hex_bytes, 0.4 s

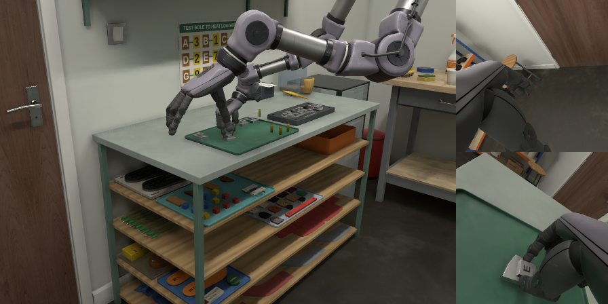R 1 510 1575, -4 100 -4, -82 -6 -58, 9, tips 15 29 124, 22 63 126, 5 44 70, -11 40 62, -27 37 56. L -53 256 838, 0 100 0, 100 0 5, 96, tips 15 12 123, 26 -105 124, 5 -106 125, -16 -106 122, -40 -102 103. Base. Camera 1389, 0 35 94, 100 -1 0

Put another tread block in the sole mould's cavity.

7FB8097C4800800800FFF8008008008008008008008017DC7FF8077DD7FF8077DF800800800800800800000800800800800800800800800800800800800800800800800800800
